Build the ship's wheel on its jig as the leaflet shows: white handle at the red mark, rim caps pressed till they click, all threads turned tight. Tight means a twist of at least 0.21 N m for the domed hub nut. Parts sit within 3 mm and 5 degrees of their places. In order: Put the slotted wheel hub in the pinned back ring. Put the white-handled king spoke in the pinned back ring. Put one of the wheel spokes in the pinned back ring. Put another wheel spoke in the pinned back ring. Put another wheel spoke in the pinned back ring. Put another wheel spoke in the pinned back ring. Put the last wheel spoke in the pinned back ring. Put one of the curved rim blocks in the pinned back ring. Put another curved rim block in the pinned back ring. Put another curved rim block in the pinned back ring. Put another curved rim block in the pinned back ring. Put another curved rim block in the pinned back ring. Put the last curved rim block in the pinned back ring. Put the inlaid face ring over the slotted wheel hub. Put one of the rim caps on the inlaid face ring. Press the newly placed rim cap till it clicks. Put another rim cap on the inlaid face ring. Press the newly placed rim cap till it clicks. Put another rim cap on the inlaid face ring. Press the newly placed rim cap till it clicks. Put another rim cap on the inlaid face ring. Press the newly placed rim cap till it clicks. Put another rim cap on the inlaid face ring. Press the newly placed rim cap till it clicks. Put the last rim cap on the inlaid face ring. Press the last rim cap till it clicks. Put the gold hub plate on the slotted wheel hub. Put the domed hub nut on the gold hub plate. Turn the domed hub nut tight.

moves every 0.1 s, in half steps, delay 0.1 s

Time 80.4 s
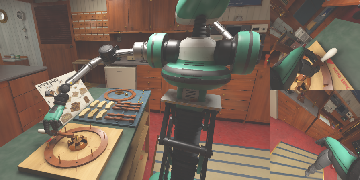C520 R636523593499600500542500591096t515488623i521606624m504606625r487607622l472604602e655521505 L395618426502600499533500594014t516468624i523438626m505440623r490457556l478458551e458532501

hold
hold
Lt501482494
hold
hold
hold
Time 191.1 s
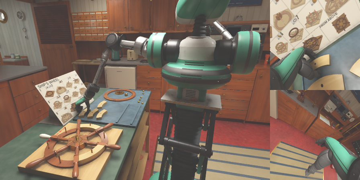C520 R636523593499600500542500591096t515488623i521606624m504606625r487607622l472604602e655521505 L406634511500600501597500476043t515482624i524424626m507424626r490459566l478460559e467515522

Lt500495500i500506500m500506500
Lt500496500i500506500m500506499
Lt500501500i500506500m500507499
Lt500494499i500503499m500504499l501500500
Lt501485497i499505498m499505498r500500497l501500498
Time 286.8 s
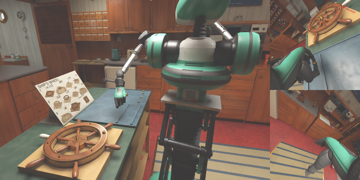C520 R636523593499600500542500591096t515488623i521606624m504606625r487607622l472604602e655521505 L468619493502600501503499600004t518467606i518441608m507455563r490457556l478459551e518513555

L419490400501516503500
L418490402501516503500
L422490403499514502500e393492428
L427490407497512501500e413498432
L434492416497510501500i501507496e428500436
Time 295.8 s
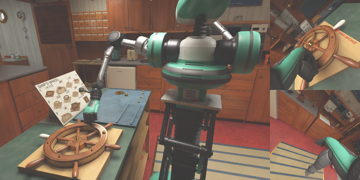C520 R636523593499600500542500591096t515488623i521606624m504606625r487607622l472604602e655521505 L434622450500600500523500597000t517461603i520450604m507456571r490459563l479461557e469513524

Lt503487494m500500497r500500497l500500498
L502508501m500500498l500500498
L503482503t502493498i501505498m499500500r499500500l501500500
L505454508501502498500t501503501i499493502m500501503r500500502l500500502
L517436534500506500500t500512503i497484503m500502504l500502503
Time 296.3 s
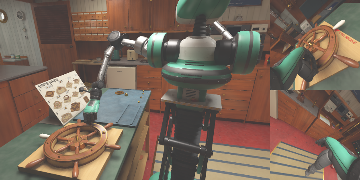C520 R636523593499600500542500591096t515488623i521606624m504606625r487607622l472604602e655521505 L435621451500600500523500597000t517460604i520450605m506456568r490460560l479460554e470512525

L533442564500510500500t500512503i497484503m500500505r500500502l500500505
L548466592500514500500t500510503m500500502r500500502l500500503
L554490609500520500500t500504500m500499502e588474566
L554502615500524500500r500500502l500500501e597486565
L555506613500524500500r500500502e608494564
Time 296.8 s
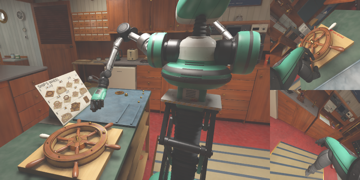C520 R637523593499600500542500591096t515488623i521606624m504606625r487607622l472604602e655521505 L444609469500600500534500594012t517472607i517433608m506457573r490460564l479461559e487500538

L555504613503526499500e619500557
L557504614503530499500e631506549
L558504617501532498500e643512536
L558504617501532498500e648518521
L557504614501532498500e646520505
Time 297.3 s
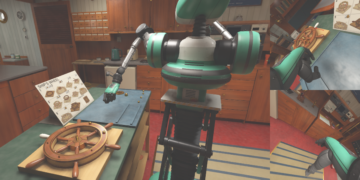C520 R636523593500600500542500591096t515488623i521606624m504606625r487607622l472604602e655521505 L459611499500600500557500582013t517473606i517433608m506457574r490460566l478461560e521502552

L557504614503534499500e642522489
L557506614503536499500e625520476
L557506614501536498500e602506469
L556504616500536500500e568490468
L554504615500536500500e545482472
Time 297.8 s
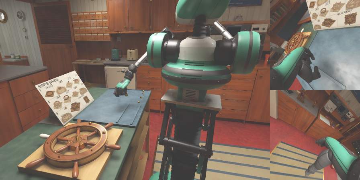C520 R636523593499600500542500591096t515488623i521606624m504606625r487607622l472604602e655521505 L474612529500600500580500560013t517473606i517433608m506457574r490460566l478461560e557508549

L554504615501536498500e530482477
L557504614503536499500e522484481
L557504614503536499500e514484486
L555504613501536498500e505490493
L555504613500534500500e496494500
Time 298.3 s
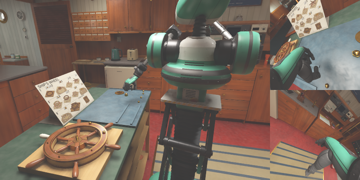C520 R636523593499600500542500591096t515488623i521606624m504606625r487607622l472604602e655521505 L489613560500600500595500531013t517473606i517433608m506457574r490460566l478461560e566504543

L555504613500534500500e487494506
L555506612501532498500e479496511
L555506612503530499500e475504516
L555504613502528501500e482512514
L553504613502528501500e487528516
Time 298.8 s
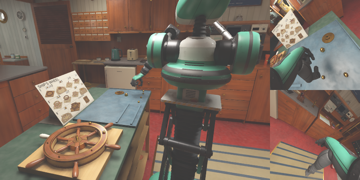C520 R636523593499600500542500591096t515488623i521606624m504606625r487607622l472604602e655521505 L505615590500600500600500501013t517473606i517433608m506457574r490460566l478461560e562503545

L551510608500524500500e494544515
L548518598500520500500
L538538575501516498500
L524554548503514499500
L510558523503510499500
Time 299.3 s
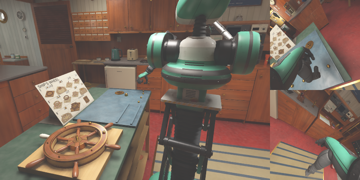C520 R636523593499600500542500591096t515488623i521606624m504606625r487607622l472604602e655521505 L518619617500600499598500481013t517473606i517433608m506457574r490460566l478461560e559515550

L502550507
L500530500502502501500
hold
L501500498
hold
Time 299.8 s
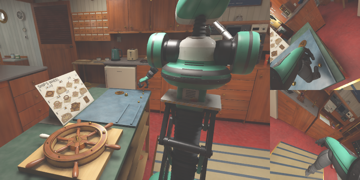C520 R636523593499600500542500591096t515488623i521606624m504606625r487607622l472604602e655521505 L519630620500600500597500476013t517473606i517433608m506457574r490460566l478461560e557525551

hold
hold
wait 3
L502508501
L502518501498500499500
L500528500e498530499
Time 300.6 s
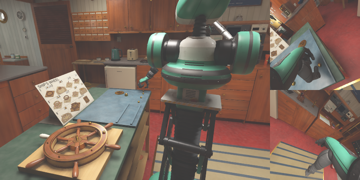C520 R636523593499600500542500591096t515488623i521606624m504606625r487607622l472604602e655521505 L520631620500600500597500476013t517473606i517433608m506457574r490460566l478461560e557526551

L500532500e507538494
L502530501
L500524500
L500516500
L501510498
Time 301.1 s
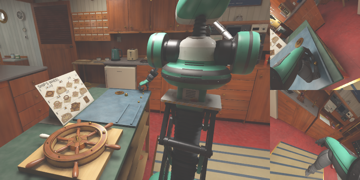C520 R636523593499600500542500591096t515488623i521606624m504606625r487607622l472604602e655521505 L520638620500600499597500476013t517473606i517433608m506457574r490460566l478461560e557534551

hold
hold
L500500500t500498500i500503500
Lt500495500i501505500
Li501505500
Li501505500
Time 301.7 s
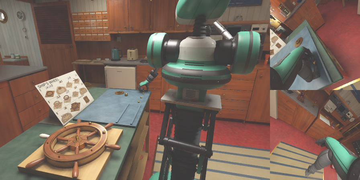C520 R636523593499600500542500591096t515488623i521606624m504606625r487607622l472604602e655521505 L520639620500600500597500476009t517470606i518436608m506457574r490460566l478461560e557535551

Li500505500
Lt500499500i500505500
Lt500502500i500501500
Lt500499498i500502498m500500499r500500499l500500499
Lt501496497i501504497m500500497r500500497l501500497
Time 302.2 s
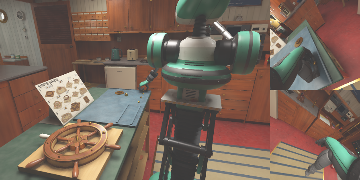C520 R636523593499600500542500591096t515488623i521606624m504606625r487607622l472604602e655521505 L520639620500600500597500476006t517469606i518441608m506457574r490460566l478461560e557535551

Lt501494497i501505497
Lt501494499i501506498m500500497r500500497l501499497
Lt500495499m500500497r500500497l501499497
Li501507497m500500497
Lt500494498m500500497r499500497l500500498
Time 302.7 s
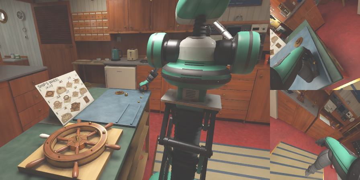C520 R636523593499600500542500591096t515488623i521606624m504606625r487607622l472604602e655521505 L520639620500600500597500476003t518467606i518441608m507457569r491460561l479460555e557535551

Lm500500497r499500497l500500498
hold
Lm500500497r500499498l500499498
L498494499
L499470497
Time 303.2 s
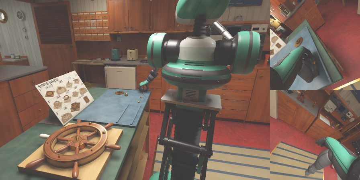C520 R636523593499600500542500591096t515488623i521606624m504606625r487607622l472604602e655521505 L520639620500600500597500476003t518467606i518441608m507457565r490459558l479460552e557535551

L495442492m500499499r500499499l500499499e508436501
L480428469500496500500e510412497
L462436438500490500500e513408490
L446458413500486500500m500499499r500499499e510424487
L435482397500482500500e501448492
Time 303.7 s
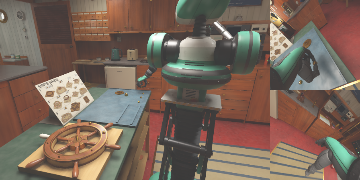C520 R636523593499600500542500591096t515488623i521606624m504606625r487607622l472604602e655521505 L514625611500600500598500481003t518467606i518441608m507456563r490458556l478458551e559519550

L430490393500478500500e498460493
L429496389497476501500
L431492392497474501500
L429494391498472499500
L428492393500470500500
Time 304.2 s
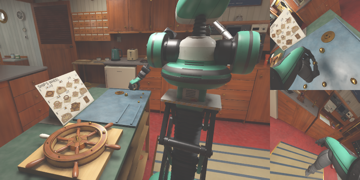C520 R636523593499600500542500591096t515488623i521606624m504606625r487607622l472604602e655521505 L495623582500600500600500502004t518467606i518441608m507455563r490458556l478458551e559508548

L429494391499470502500
L429494391499468502500
L429492391498468499500
L428492393498468499500
L431494392499466502500
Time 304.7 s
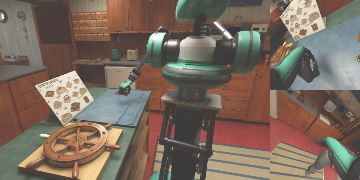C520 R636523593499600500542500591096t515488623i521606624m504606625r487607622l472604602e655521505 L476621553501600500595499530004t518467606i518441608m507455563r490458556l478458551e549505551

L429494391499466502500
L429492391499466502500
L429492391500466500500
L431492392500466500500
L431492392497466501500
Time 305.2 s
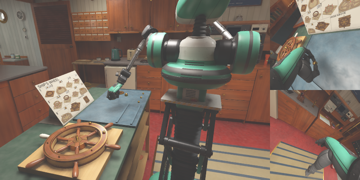C520 R636523593499600500542500591096t515488623i521606624m504606625r487607622l472604602e655521505 L457619525500600501581499558004t518467606i518441608m507455563r490458556l478458551e527503554

L429492391497466501500
L431494392499466502500
L431494392500468500500
L431492392500470500500
L431492392499470502500
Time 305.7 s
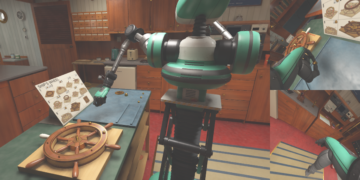C520 R636523593499600500542500591096t515488623i521606624m504606625r487607622l472604602e655521505 L438618496501600500560500580004t518467606i518441608m507455563r490458556l478458551e497503546

L431492392499470502500
L431492390499472502500
L433494390500474500500e428514425
L432494392498476499500e438526429
L434492395497480501500e449532437
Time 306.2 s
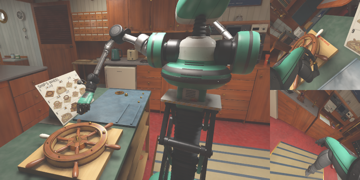C520 R636523593499600500542500591096t515488623i521606624m504606625r487607622l472604602e655521505 L419616467501600501537499593004t518467606i518441608m507455563r490458556l478458551e473504526

L438492401497482501500e458546449
L444494412499486502500e468552462
L452498425499490502500e476560474
L467510446499494502500e484562485
L477520465
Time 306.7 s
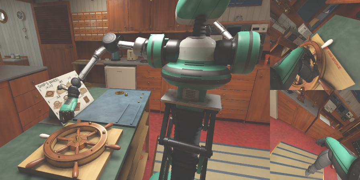C520 R636523593499600500542500591096t515488623i521606624m504606625r487607622l472604602e655521505 L405616444501600500524500597004t518467606i518441608m507455563r490458556l478458551e462516513

L489516483
L498506495
hold
hold
hold
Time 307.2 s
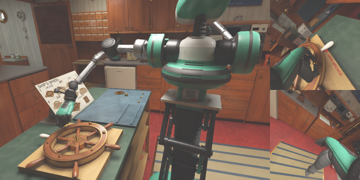C520 R636523593499600500542500591096t515488623i521606624m504606625r487607622l472604602e655521505 L402619441500600500524500597004t518467606i518441608m507455563r490458556l478458551e461523511

hold
hold
L499502504498498499500
L497506507497498497500
L499508504
L500510500
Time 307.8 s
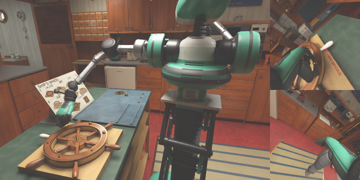C520 R636523593499600500542500591096t515488623i521606624m504606625r487607622l472604602e655521505 L402620442502600499523501597004t518467606i518441608m507455563r490458556l478458551e461524511

L501508498
L503506497
L504504495
L502504494
L501504496t499495497r499499500
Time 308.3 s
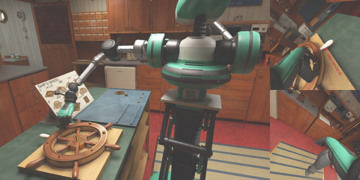C520 R636523593499600500542500591096t515488623i521606624m504606625r487607622l472604602e655521505 L403622441502600498523501597004t518467606i518441608m507455563r490458556l478458551e461525511

L501504498
L501504498
L501504498
L500506500
L500506500
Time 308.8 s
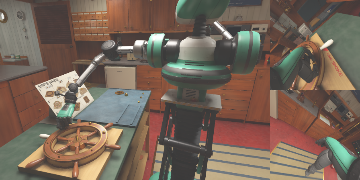C520 R636523593499600500542500591096t515488623i521606624m504606625r487607622l472604602e655521505 L403623440501600498523501597004t517467606i518441608m507455563r490457556l478458551e461526511

hold
hold
hold
hold
L501500498
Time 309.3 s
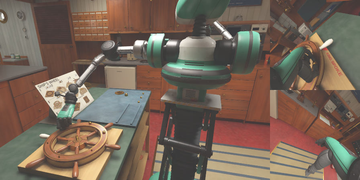C520 R636523593499600500542500591096t515488623i521606624m504606625r487607622l472604602e655521505 L403623441502600498523501597004t517467606i518441608m507455563r490457556l478458551e461527510

hold
hold
Lt500496498i501506497
Lt500499499i500502499
Lt500501500i500499500
Lt500502500
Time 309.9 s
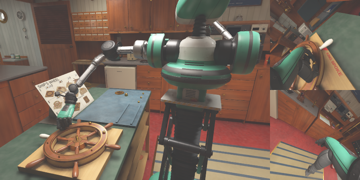C520 R636523593499600500542500591096t515488623i521606624m504606625r487607622l472604602e655521505 L403623441502600498523501597004t517467606i518441608m507455563r490457556l478458551e461527510

Lt500502500i500498500
Lt500503500i500497500
Lt500506500i499493500m500501502r500501501l500501501
Lt500506500m500501506r500500503l500500503
Lt500503500r500501504l501502505
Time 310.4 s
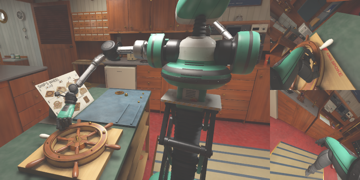C520 R636523593499600500542500591096t515488623i521606624m504606625r487607622l472604602e655521505 L403623440502600498523501597010t517471606i518437608m507455563r490457556l478458551e461527510

Lt500499500m500500506r501503504l501501503
Lm500500506r500502506
Ll501501503
Lm500500503
Lr500500502
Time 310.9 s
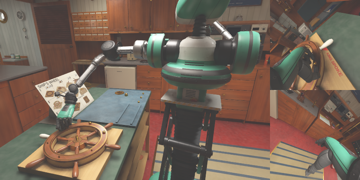C520 R636523593499600500542500591096t515488623i521606624m504606625r487607622l472604602e655521505 L403623440502600498523501597014t517473606i517433608m507456573r490460564l479460556e461527510

L500496500l500500502
L500490500m500500501r500500501
L500484500
L500478500503500503500
Re498500499 L500476500e505488510
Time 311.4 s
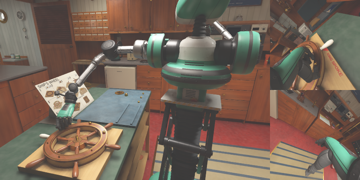C520 R636523593499600500542500591096t515488623i521606624m504606625r487607622l472604602e655521505 L403622440502600499523501597013t517473606i517433608m507456574r490460566l479461559e461526511

L501484498503500503500
hold
hold
hold
hold
hold
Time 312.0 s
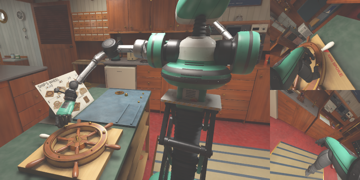C520 R636523593499600500542500591096t515488623i521606624m504606625r487607622l472604602e655521505 L403619440499600501523500597013t517473606i517433608m507456574r490460566l479461559e461524512

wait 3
L501502503t501495500i501505500
L500504504
Li501505500
Li500505500
Li500505500
Lt500499500i501505500
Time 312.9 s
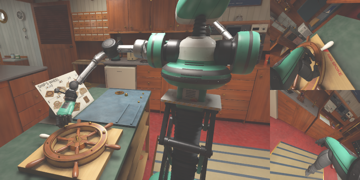C520 R636523593499600500542500591096t515488623i521606624m504606625r487607622l472604602e655521505 L403619441499600501523500597005t518468606i518439608m507456574r490460566l479461559e461524512

L500502500t500497500i501505500
Lt500496500i501505500
L500508500i500505499
L500514500t500497500i500504499
L501520498t500497500
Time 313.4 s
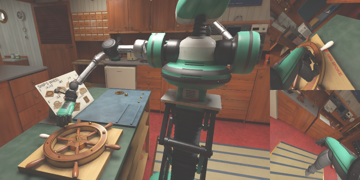C520 R636523593499600500542500591096t515488623i521606624m504606625r487607622l472604602e655521505 L403620441499600500523500597000t518464606i519446608m507456574r490460566l479461559e461525512

L502526501t500497500
L502532501
L502536501t500497501
L502538501501500496500
L502540501
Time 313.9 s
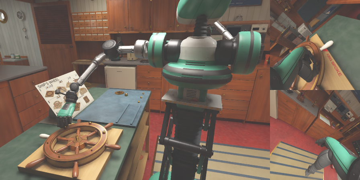C520 R638523593499600500542500591096t515488623i521606624m504606625r487607622l472604602e655521505 L402621441498600500523501597000t517463605i519448606m507456574r490460566l479461559e461526511

Li499497503
L502536501t501499500i500500501
L503526499t501492497i501506498m500500497r500500497l500500498
L503516499t502487494i502512495l501500497
L503512499t502485493i502513494m500500497r500500497
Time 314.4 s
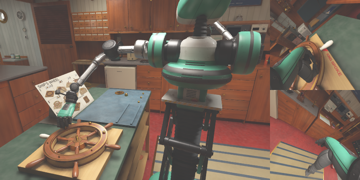C520 R637523593499600500542500591096t515488623i521606624m504606625r487607622l472604602e655521505 L402622441498600500523500597000t517463603i520449604m507456573r490460565l478461558e461526511

Li502511495m500500497r500500497l501499497
L502512501t502486494m500500497r500500497
Li502511494m500500497l500500498
L502508501r500500498l500500498
L504484501t502492497i501505497m499500500r500499500l501500500
